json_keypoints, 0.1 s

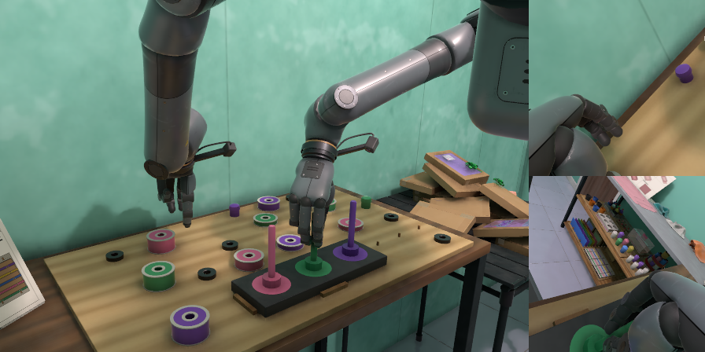R 424 2 94, 1 0 -100, -46 89 -1, 1, tips 17 38 123, 24 57 124, 6 55 125, -13 40 61. L 704 106 82, 1 0 -100, -96 29 -1, 67, tips 17 -5 124, 27 -88 125, 6 -88 125, -13 -40 66. Camera -79 561 447, 72 -63 -31, -66 -75 0
{"right": {"points": [422.4, 1.9, 214.4, 428.7, -7.3, 94.5, 419.1, 11.1, 94.4], "thumb": [17.3, 38.4, 122.8], "index": [24.4, 56.8, 124.2], "middle": [5.6, 54.6, 124.5], "ring": [-13.2, 40.5, 61.3]}, "left": {"points": [702.8, 105.2, 202.4, 662.4, 118.4, 82.1, 745.3, 92.9, 82.7], "thumb": [16.5, -5.0, 123.7], "index": [27.3, -88.1, 124.7], "middle": [5.6, -88.4, 124.6], "ring": [-13.1, -40.0, 66.4]}}

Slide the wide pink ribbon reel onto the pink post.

{"right": {"points": [422.9, 3.2, 214.3, 425.7, -7.4, 94.4, 422.9, 12.4, 94.2], "thumb": [20.3, 63.8, 110.8], "index": [23.4, 43.6, 118.7], "middle": [5.6, 41.0, 117.0], "ring": [-13.2, 40.5, 59.3]}, "left": {"points": [703.0, 105.4, 202.2, 662.5, 118.6, 81.9, 745.6, 93.1, 82.5], "thumb": [16.8, -4.8, 123.7], "index": [27.7, -88.8, 124.6], "middle": [5.6, -88.5, 124.7], "ring": [-13.3, -40.7, 65.8]}}
